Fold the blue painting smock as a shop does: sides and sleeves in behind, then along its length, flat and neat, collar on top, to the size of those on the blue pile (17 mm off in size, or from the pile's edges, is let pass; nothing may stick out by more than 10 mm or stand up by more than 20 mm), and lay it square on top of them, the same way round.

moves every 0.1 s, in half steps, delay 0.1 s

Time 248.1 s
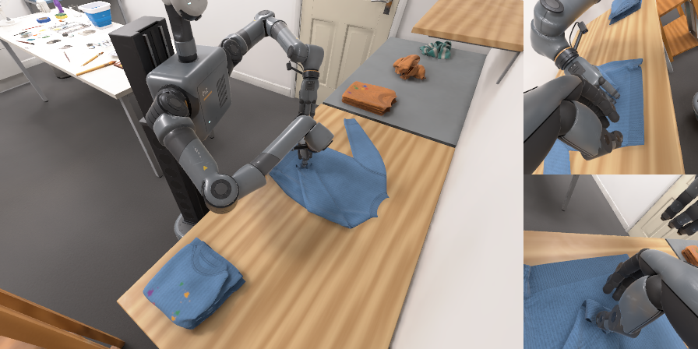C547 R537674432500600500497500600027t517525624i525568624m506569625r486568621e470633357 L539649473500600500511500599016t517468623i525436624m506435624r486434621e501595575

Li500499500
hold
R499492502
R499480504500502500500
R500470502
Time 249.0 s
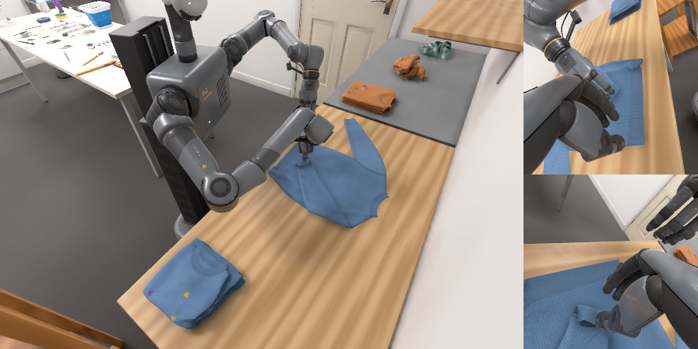C547 R537666433500600500501500600027t517525624i525568624m506569625r486568621e470630356 L539649473500600500511500599021t517472624i525435625m506435625r486434621e501595575

R502476483500510500500
R506476472500512500500
R508476463500514500500e483480481
R508478455500514500500
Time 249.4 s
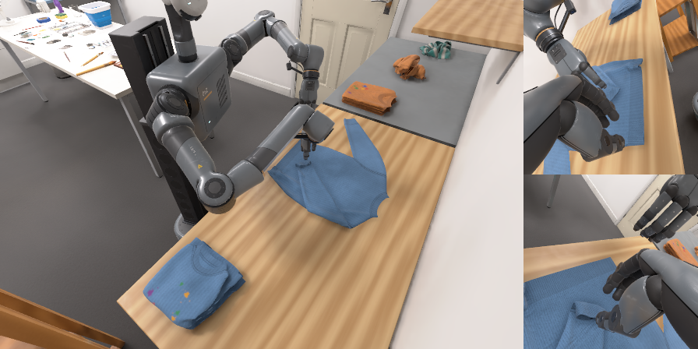C547 R538661428500600500510500600027t517525624i525568624m506569625r486568621e468628353 L539649473500600500511500599021t517472624i525435625m506435625r486434621e501595575

R510480446500514500500
R513482441500516500500 L496500493500502500500
R514484439500516500500 L489500478500504500500
R514488437500516500500 L481502465502508500500
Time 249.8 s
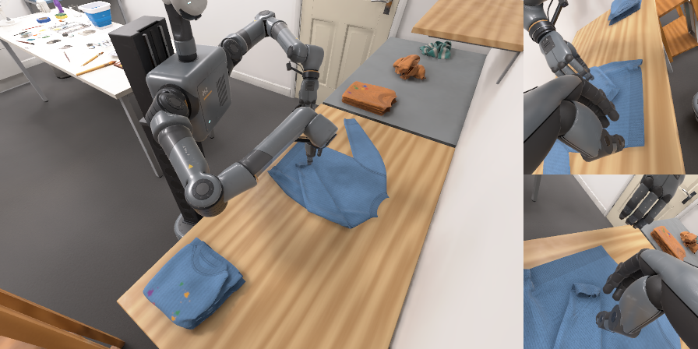C547 R541656415500600500523500597027t517525624i525568624m506569625r486568621e462623348 L538649471500600499512501599021t517472624i525435625m506435625r486434621e503596574

R514494439500516500500 L480504460502510500500
R516498445500514500500 L477504456500510500500
R516498449500514500500 L476506452498510500500
R515500451498514500500 L474508451500510500500
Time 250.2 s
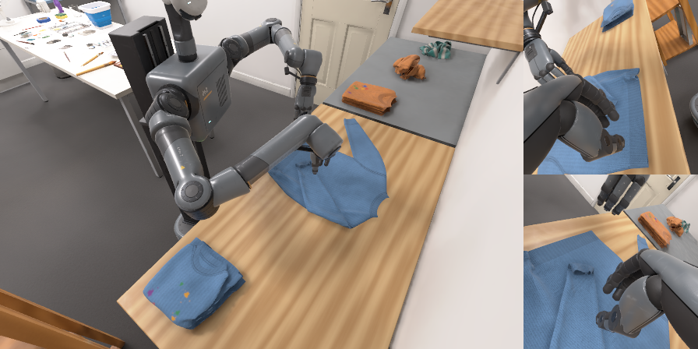C547 R544655403500600501533499594027t517525624i525568624m506569625r486568621e458622346 L534649463500600500519500598021t517472624i525435625m506435625r486434621e509601570

R515504451498514500500 L473508447500512500500
R515506453500512500500 L472510443500512500500
R517508453500512500500 L472514443498512500500
R517508453500512500500 L470514443498512499500
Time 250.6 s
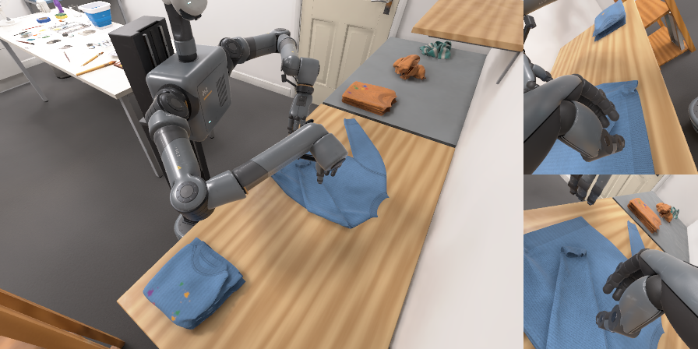C547 R548656393500600500542500591027t517525624i525568624m506569625r486568621e456621345 L528652451500600501527500596021t517472624i525435625m506435625r486434621e518609561

R516510455500512500500 L470514443500512498500
R516512457500512500500 L470514445500514500500
R518514457498512500500e500494498 L472516445498514500500
R518516457498512500500 L472520445498514500500
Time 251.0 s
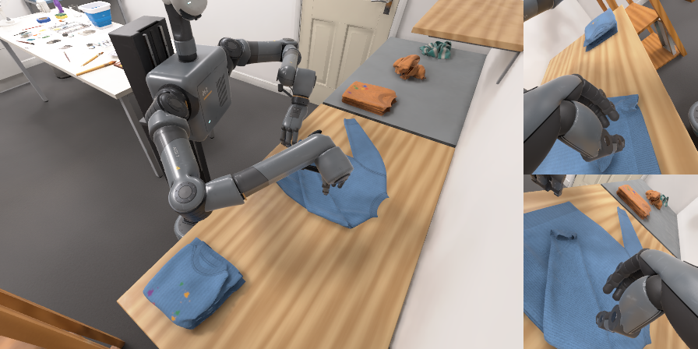C547 R551658383500600501550500586027t517525624i525568624m506569625r486568621e455622344 L521655438500600500537500593021t517472624i525435625m506435625r486434621e525615550

R519516460500512500500 L473522447500514500500e522516445
R516518463500510500500 L474522451500514500500
R516518463500510500500 L476522452500514498500
R517518467500510500500 L477524456498512499500
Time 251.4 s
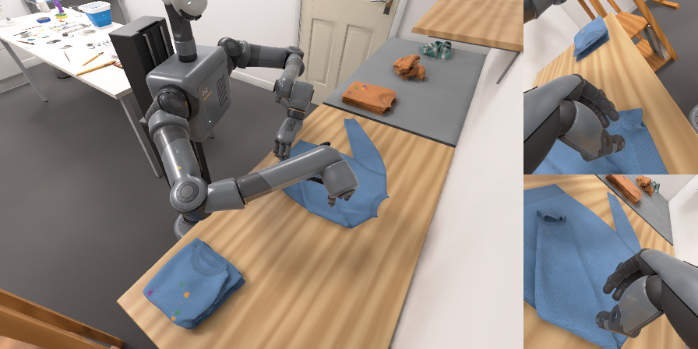C547 R555662374500600500558500582027t517525624i525568624m506569625r486568621e456621344 L515660426500600501547500588021t517472624i525435625m506435625r486434621e530620537

R516518472500508498500 L479524462498512500500
R514518474500508498500 L481522465500510500500
R512518474498508500500 L484518469500508500500
R509514479498506500500 L489512478498506500500
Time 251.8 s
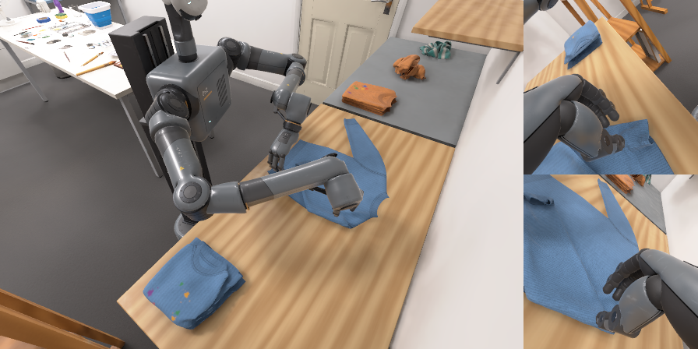C547 R559667366500600500564500577027t517525624i525568624m506569625r486568621e458623346 L511666417500600501555500584021t517472624i525435625m506435625r486434621e532624524

L496506491
hold
hold
hold
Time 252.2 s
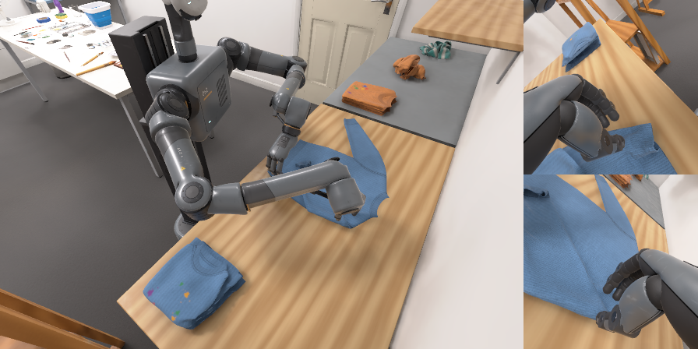C547 R560667365500600500564500576027t517525624i525568624m506569625r486568621e458623346 L510667416500600500556500583021t517472624i525435625m506435625r486434621e532625523

R500504500502498500500 L498500499502504500500
R502506500503496497500 L497502497501510498500
R502510500505496497500 L497504497501512498500
R500512500505494497500 L496508499503514497500
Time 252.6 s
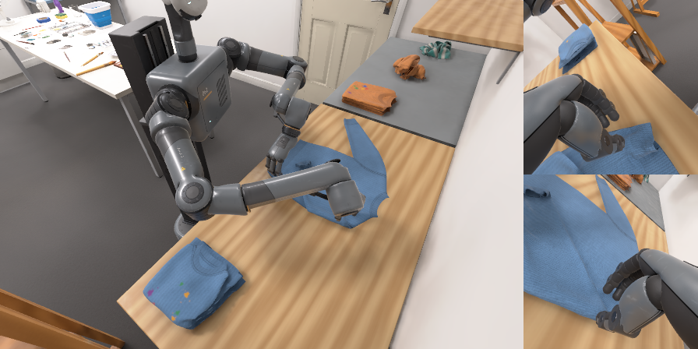C547 R560668365501600502563498578027t517525624i525568624m506569625r486568621e458624346 L510667415501600501560499580021t517472624i525435625m506435625r486434621e532625522

R500514500505494497500 L496512499503516497500
R502516501505494495500 L498516499503516497500
R502520500505494495500 L497520497503516497500
R500520500505494497500 L498522499503516497500
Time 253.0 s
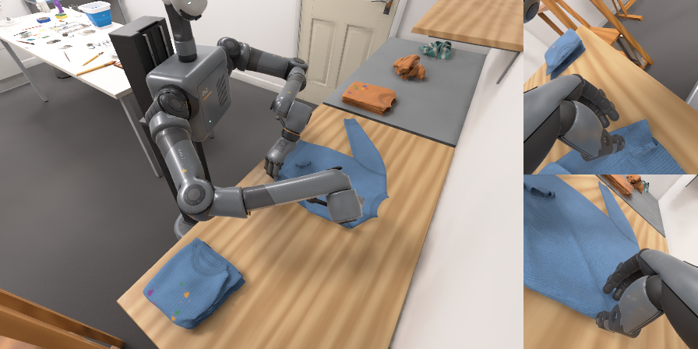C547 R561672365504600506559493580027t517525624i525568624m506569625r486568621e459626347 L509670415503600503569496572021t517472624i525435625m506435625r486434621e532625518

R500520500503494497500 L498522499501516498500
R500518500501496498500 L498524500501514498500
R500518500502498500500 L500526500502508500500
R500516500 L500524500
